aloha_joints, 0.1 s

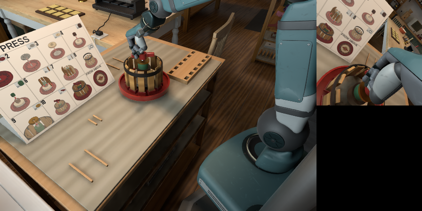R joints -14 8 108 27 0, 575 140 170, 0 0 -100, 97 24 0, 0, tips 21 44 80, 17 48 124, 6 43 75. Torso joints 486. Base. Camera -62 453 572, 61 -40 -68, -54 -84 0
[-0.237, 0.140, 1.887, 0.466, -0.005, 0.00, 0.021, 0.044, 0.080, 0.017, 0.048, 0.124, 0.006, 0.043, 0.075, 0.486, 0.000, 0.000, 0.000]

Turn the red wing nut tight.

[-0.201, 0.207, 1.801, 0.485, -0.005, 0.00, 0.021, 0.044, 0.080, 0.017, 0.050, 0.125, 0.007, 0.044, 0.075, 0.486, 0.000, 0.000, 0.000]
